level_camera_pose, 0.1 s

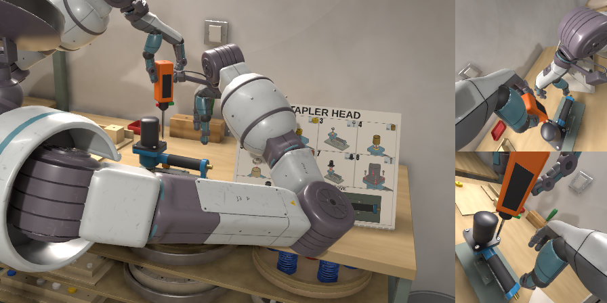R -44 431 1244, -3 100 4, -15 -5 99, 75, tips 21 10 154, 34 105 155, 9 106 155. L -155 282 1250, -2 100 -2, -81 -2 -59, 35, tips 21 -29 153, 33 -84 154, 9 -86 154. Base. Camera 594, 2 37 93, 100 -6 0
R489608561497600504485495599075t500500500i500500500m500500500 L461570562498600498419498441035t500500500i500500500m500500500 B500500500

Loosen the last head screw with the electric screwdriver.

Rm500501500 L461570565499600499419498441020t505456483i498522493m499522492
